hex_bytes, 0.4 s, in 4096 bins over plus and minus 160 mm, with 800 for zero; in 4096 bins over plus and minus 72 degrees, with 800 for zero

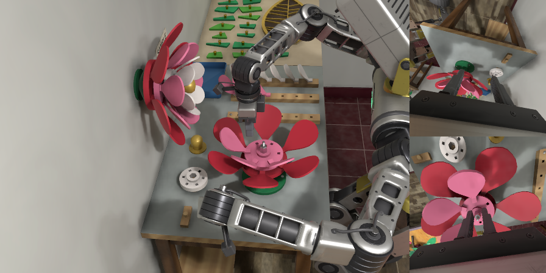R 45 882 942, 2 100 -1, 14 1 99, 20. L -27 871 646, 8 83 56, -99 0 15, 60. Base. Camera 1086, -7 69 72, 100 10 0

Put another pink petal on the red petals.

77ACCC7F17F87F4808B8D800800800800800800742800800800
